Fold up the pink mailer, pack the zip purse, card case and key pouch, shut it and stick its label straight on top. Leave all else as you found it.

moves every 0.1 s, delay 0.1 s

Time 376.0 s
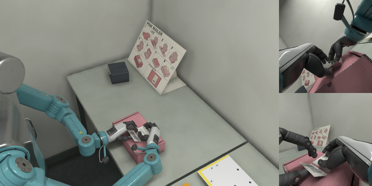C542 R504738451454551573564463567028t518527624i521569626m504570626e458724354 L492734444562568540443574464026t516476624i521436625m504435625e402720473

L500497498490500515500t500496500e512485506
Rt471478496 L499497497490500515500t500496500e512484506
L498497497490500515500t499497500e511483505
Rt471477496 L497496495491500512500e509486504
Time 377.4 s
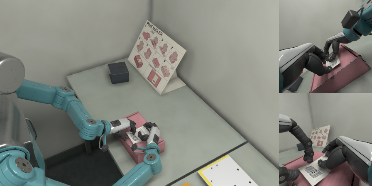C542 R504738452454551573564463567029t518526623i521569626m504570626e458724354 L488733441534591522423541451020t515471624i521436625m504435625e410709477

L504502501
Rt473477497
L502501501
Rt473478496
hold
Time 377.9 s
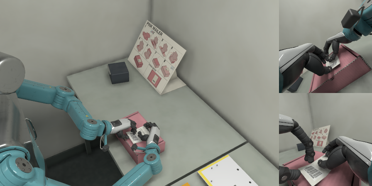C542 R504738452454551573564462567029t518526624i521569626m504570626e458724354 L488733441534591522423541451020t515471624i521436625m504435625e410709477

L499500500
Rt473479497 L494498499e499498504
L487496499e497499507
Rt472480497 L480493502e494502511
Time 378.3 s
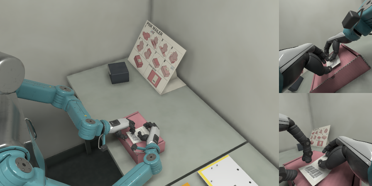C542 R504738452454551573564463567029t517526623i521569626m504570626e458724354 L486732441535591522423541451020t515471624i521436625m504435625e410708478

Rt472479496 L474493509e490504517
Rt471479496 L471492518e486503524
R499516499 L470492526e481502530
R500513498 L471494532e477501533
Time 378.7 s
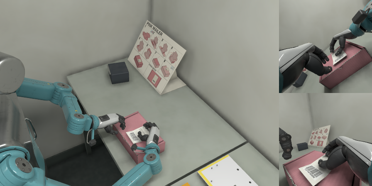C542 R504738452454551573564463567028t517526623i521569626m504570626e458724354 L474728446535591522423541451020t515471624i521436625m504435625e406709485

R500507498t472480496e501499494 L472496537e473499535
R500496497 L474497540e469497537
R497490494 L475497541e466495536
R490491491t481485497 L475497540e463493535
